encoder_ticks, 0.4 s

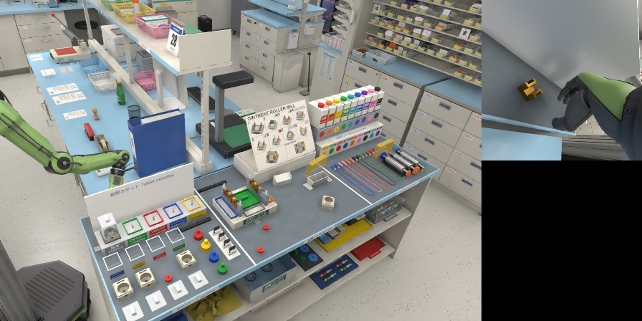R joints 16 23 57 -113 116, 319 -408 55, -28 24 -93, -74 -67 5, 41, tips 15 19 124, 23 75 126, 6 75 125, -10 40 66. Torso joints 937. Base. Camera -514 -1439 1209, 74 34 -58, 46 -89 5
2228,2310,2692,759,3370,41,15,19,124,23,75,126,6,75,125,-10,40,66,937,0,0,2048

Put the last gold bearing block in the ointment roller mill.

2315,2311,2520,765,3449,41,15,19,124,23,75,126,6,75,125,-10,40,66,937,0,0,2048
